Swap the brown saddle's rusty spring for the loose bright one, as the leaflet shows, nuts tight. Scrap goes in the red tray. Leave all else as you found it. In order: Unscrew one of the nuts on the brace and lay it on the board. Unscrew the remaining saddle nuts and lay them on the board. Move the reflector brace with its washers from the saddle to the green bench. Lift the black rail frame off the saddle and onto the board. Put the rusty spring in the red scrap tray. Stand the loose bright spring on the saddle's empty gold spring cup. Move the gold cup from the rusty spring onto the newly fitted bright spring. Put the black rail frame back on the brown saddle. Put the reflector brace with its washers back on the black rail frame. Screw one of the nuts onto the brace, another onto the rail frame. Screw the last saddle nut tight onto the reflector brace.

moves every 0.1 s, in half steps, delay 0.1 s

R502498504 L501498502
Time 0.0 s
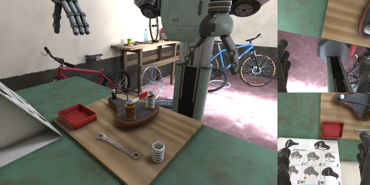C524 R435507407501600500583499444126t500425645i523574647m500574647r477574647e458427479 L557532377501600499417501556126t500576645i523426647m500426647r477426647e627436374

Li500498499r500498499
Li500490495r500490495
Li500483491r500483491
Li500478487r500478487
Li500484490r500484490
Li500489492r500489492
Li500493494r500493494
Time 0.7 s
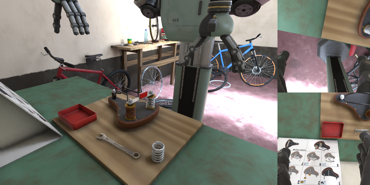C524 R435507407501600500583500444126t500425645i523574647m500574647r477574647e458427479 L557531377501600499417501556126t500576645i523406635m500426647r477406635e627435374

Li500494496r500494496
hold
Ri500503499r500503499
Ri500511495r500511495
Ri500517491r500517491
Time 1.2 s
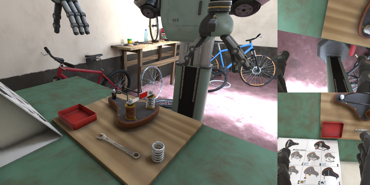C524 R435507407501600500583499444126t500425645i523575646m500574647r477575646e458427479 L557531377501600499417501556126t500576645i523397629m500426647r477397629e627435374

Ri500520489r500520489
hold
Ri500513491r500513491
Ri500507494r500507494
hold
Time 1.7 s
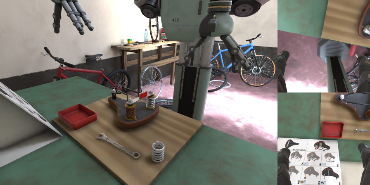C524 R435507407501600500583499444126t500424645i523598633m500574647r477598633e458427479 L557531377501600499417501556126t500576645i523398629m500426647r477398629e627435374

Ri500504496r500504496
R504504507500492500500t500504500m500496500 L493500508t500496500m500504500
R510512515500482500500t500507500m500493500 L482500518500502500500t500493500m500507500
R517526530500462500500t500510500m500490500 L459500534500504500500t500490500m500510500
R525542546498438501500t500511500m500490500 L436500550500506500500t500489500m500511500
R530556559498424501500t500510500m500489500 L421500562500506500500t500491500m500511500
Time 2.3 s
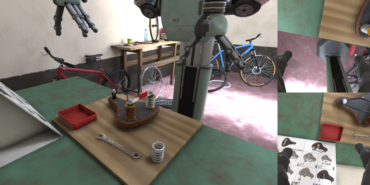C524 R438510410501600500591500458118t500431645i523599633m500567647r477599633e455427483 L552532380501600500418501557119t500569645i523398629m500433647r477398629e621435374

R534562568500414500500t500508500m500489500 L415502567500506500500t500492500m500511500e402490514
R537564569502410499500t500506499m500489499e469522549 L416502564500508500500t500494500m500511500
R539562565500410500500t500506499m500489499e467530546 L420502563501508502500t500494500m500511500
R539562561500412500500t500506499m500489498e465540542 L418502564501508502500t500494499m500511498
R535556556501420502500t500507500m500489494e472536534 L420502563501508502500t500493499m500511494
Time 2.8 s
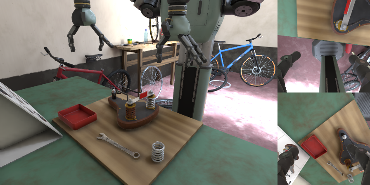C524 R447527427500600500593500536091t500442645i523599633m500551646r477599633e447432499 L529532397501600499422501562091t500558646i523398629m500449647r477398629e596433378

R528544546501436502500t500508500m500489490e480528523 L419502561501506502500t500492499m500511489
R522528531502456499500t500509500m500489487e483528515 L420502563501506502500t500491499m500511486
R513514516502476499500t500509497m500490489e487524506 L420502563500508500500t500491497m500511489
R505504506500492500500t500510494m500490494e496512500 L424502558500508500500t500491494m500510494
Rt500509491m500489498 L436500550501506502500t500491491m500510498
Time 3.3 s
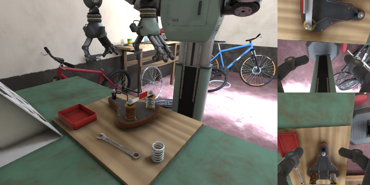C524 R453538438500600500563500577063t500452645i523599633m500533633r477599633e441440506 L506533413501600500426501567063t500548644i523398629m500468633r477398629e572434389

Rt500509488m500490499 L459500534t500490488m500510499
Rt500509488m500494499 L479500517t500490489m500506500
Rt500510492m500494500 Lt500490492m500505500
R504498500t500508496m500495500 Lt500492496m500505500
Rt500507499 Lt500493499
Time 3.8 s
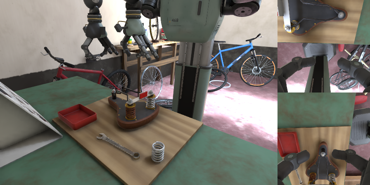C524 R453537438500600500563500578036t500467630i523599633m500521631r477599633e441440506 L495534421500600500428500569036t500532630i523398629m500479631r477398629e561436397

Rt500506501 Lt500494501
Rt500507501 L504498503t500493501
Lt500495500
R505496502t500505500 L505496502t500495500
Rt500504499 L507496501t500496500
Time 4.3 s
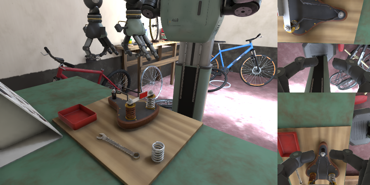C524 R453538438500600500563500578023t500476630i523599633m500517631r477599633e441440506 L495534421500600500428500569023t500523629i523398629m500483631r477398629e562436397

Rt500500499m500498499 Lt500499499m500503499
Rt500502498i500502498m500494497r500502498 Lm500500499
Rt500502500i500504496m500501500r500504496 Lt500500499m500501499
Rt500502500i500504497m500499500r500504497 Lt500498500m500499500
Ri500502498m500503502r500502498 Lm500499501 B503507497
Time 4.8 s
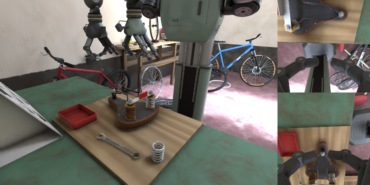C524 R453537438500600500563500578017t500480628i523598633m500514629r477598633e441440506 L496533421500600500428500569019t500521629i523398629m500484630r477398629e562435397

Ri500503497m500502501r500503497 B509519492
Rt500501500i500503497r500503497 B516532486
L509500491 B521543482
B525550480
B525551479
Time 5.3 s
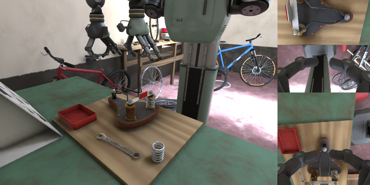C524 R458537431500600499566500575018t500481629i523602630m500517631r477602630e448440499 L499533413500600500431500572018t500519629i523398629m500483631r477398629e566435385

B523546480
B519538483
B514527488
B507514494
hold
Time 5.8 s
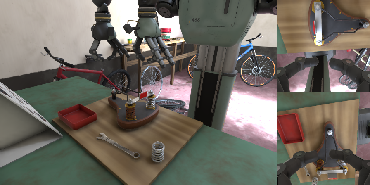C524 R466537416500600500571500571018t500481629i523603629m500517631r477603629e461440486 L507534395500600500435500576018t500519629i523398629m500483631r477398629e570435364

hold
hold
hold
hold
hold
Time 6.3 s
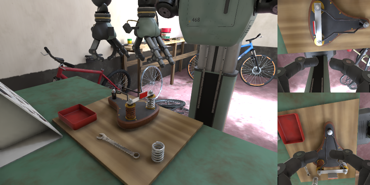C524 R466537416500600500571500571018t500481629i523603629m500517631r477603629e461440486 L506533396500600500436500577018t500519629i523398629m500483631r477398629e570435363

hold
hold
hold
R506514504500508500500 L505510502500514500500
R511534504500520500500 L512526501500530500500
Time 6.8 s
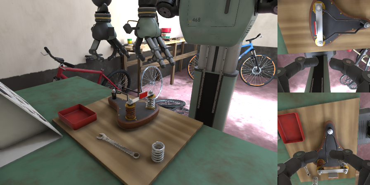C524 R466537416500600500571500571018t500481629i523603629m500517631r477603629e461440485 L507534395500600500436500577018t500519629i523398629m500483631r477398629e570436363

R516564505500534500500 L518550500501556502500
R520586508500546500500 L521568503501576502500
R520598513500548500500e475570486 L522578504500578500500
R517596512498542501500e478572487 L520580504501570502500
R513574507498526501500e484560490 L513564503501542502500
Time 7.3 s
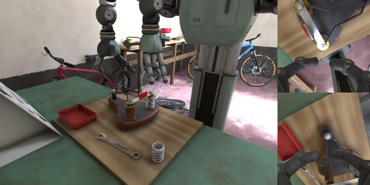C524 R470556418500600501590500544018t500481629i523603629m500517631r477603629e457451482 L510548396501600500484500599018t500519629i523398629m500483631r477398629e567439363

R508546503e490546494 L507540501499516503500
R504520500500502500500e495526498 L504518500
L504504500500500500500
R504498500
hold
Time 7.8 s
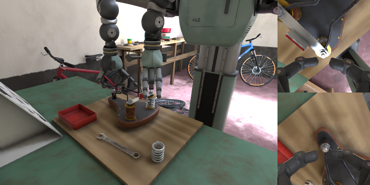C524 R471568419500600500595500533018t500481629i523603629m500517631r477603629e454461481 L512559396500600500503500600018t500519629i523398629m500483631r477398629e565444363

hold
hold
R502498499
L502498499
hold
hold
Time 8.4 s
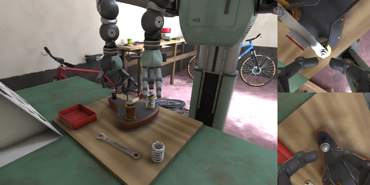C524 R471568418500600500594500533018t500481629i523603629m500517631r477603629e454461481 L511558396500600500503500600018t500519629i523398629m500483631r477398629e565444363

hold
R504504500 L504510500
R506512499t500502500m500498500 L506520499t500499500m500502500
R504516500t500505500m500495500 L506524499t500495500m500505500
R504516500 L503522501
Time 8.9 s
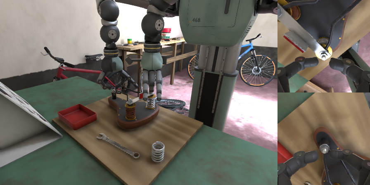C524 R471570418500600500594500533017t500482629i523603629m500516631r477603629e454462480 L512561395500600500503500600017t500519629i523398629m500484631r477398629e564445363

R503508501t500504500m500495500 L501514502m500505500
R503502501t500503500m500495500 Lt500496500m500505500
R503498501498498501500t500503500m500499500 Lt500501500m500501500
Rt500503500m500500499 L503500501500498500500t500499498i500502502m500505497r500502502
Rt500499500m500499499 Li500503503r500503503
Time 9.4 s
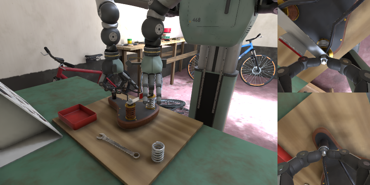C524 R472571418500600500594500534008t500487629i523603629m500512631r477603629e454463480 L512564395500600500503500600009t500515629i523398629m500488631r477398629e563448363

Rt500502498i500498502m500493497r500498502 L503500501t500497498m500506497
R503500501500498500500t500501498i500496504r500496504 L503498501501498502500t500497499
Ri500495504r500495504
R501498502500498500500t500502498i500495504m500493497r500495504 Lt500496499i500502501m500507497r500502501
R500498500500498500500t500503498i500497502m500493497r500497502 L503500501500496500500m500508496
